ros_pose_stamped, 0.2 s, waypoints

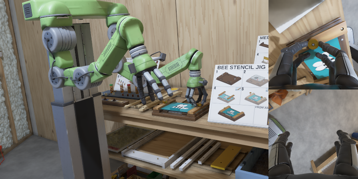R 580 -197 246, 34 0 -94, 83 -47 30, 126, tips 18 -74 147, 18 74 147, -18 74 147, -18 -74 147. L 440 365 64, 0 0 -100, -46 -89 0, 24, tips 19 20 146, 18 -20 146, -18 -15 145, -18 15 145. Base. Camera 1096 -904 461, -64 74 -20, 77 63 -10
right_pose: {position: {x: 0.5797, y: -0.1967, z: 0.2464}, orientation: {x: 0.844, y: 0.507, z: 0.149, w: 0.090}}
right_gripper: {position: 0.1261}
right_thumb: {thumb_x: 0.0184, thumb_y: -0.0739, thumb_z: 0.1466}
right_index: {index_x: 0.0184, index_y: 0.0738, index_z: 0.1467}
right_middle: {middle_x: -0.0184, middle_y: 0.0737, middle_z: 0.1467}
right_ring: {ring_x: -0.0184, ring_y: -0.0738, ring_z: 0.1467}
left_pose: {position: {x: 0.4398, y: 0.3652, z: 0.0637}, orientation: {x: 0.971, y: -0.239, z: 0.000, w: 0.001}}
left_gripper: {position: 0.0239}
left_thumb: {thumb_x: 0.0189, thumb_y: 0.0195, thumb_z: 0.1457}
left_index: {index_x: 0.0184, index_y: -0.0204, index_z: 0.1464}
left_middle: {middle_x: -0.0184, middle_y: -0.0153, middle_z: 0.1446}
left_ring: {ring_x: -0.0184, ring_y: 0.0147, ring_z: 0.1448}
base: {forward: 0.0000, left: 0.0000, turn_left: 0.000}

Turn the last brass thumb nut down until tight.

right_pose: {position: {x: 0.5793, y: -0.1969, z: 0.2466}, orientation: {x: 0.845, y: 0.505, z: 0.148, w: 0.091}}
right_thumb: {thumb_x: 0.0184, thumb_y: -0.0738, thumb_z: 0.1467}
right_index: {index_x: 0.0184, index_y: 0.0736, index_z: 0.1467}
right_middle: {middle_x: -0.0184, middle_y: 0.0736, middle_z: 0.1467}
right_ring: {ring_x: -0.0184, ring_y: -0.0736, ring_z: 0.1467}
left_pose: {position: {x: 0.4415, y: 0.3672, z: 0.0643}, orientation: {x: 0.955, y: -0.295, z: -0.001, w: 0.002}}
left_gripper: {position: 0.0068}
left_thumb: {thumb_x: 0.0179, thumb_y: -0.0019, thumb_z: 0.1362}
left_index: {index_x: 0.0184, index_y: 0.0146, index_z: 0.1290}
left_middle: {middle_x: -0.0184, middle_y: 0.0118, middle_z: 0.1308}
left_ring: {ring_x: -0.0184, ring_y: -0.0132, ring_z: 0.1300}
base: {forward: 0.0001, left: -0.0001, turn_left: 0.000}
